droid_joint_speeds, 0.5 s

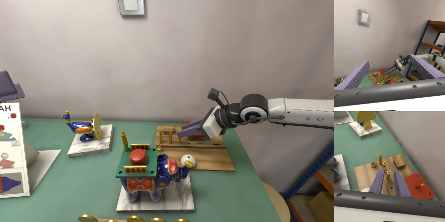R joints 104 67 -114 117 -99 30 12, 537 -182 90, 55 50 -67, 68 -74 0, 29. L joints 36 34 21 139 -84 81 26, 379 143 380, 51 -86 -7, -78 -49 38, 128. Torso joints 215. Base. Camera 156 -22 463, 80 -21 -56, -25 -97 0

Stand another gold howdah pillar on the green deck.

[-0.03, -0.09, -0.10, -0.06, -0.13, -0.12, 0.10, 0.77, 0.01, 0.00, 0.00, 0.00, 0.00, 0.00, 0.00, 0.00, -0.002, 0.000, 0.000, 0.000]
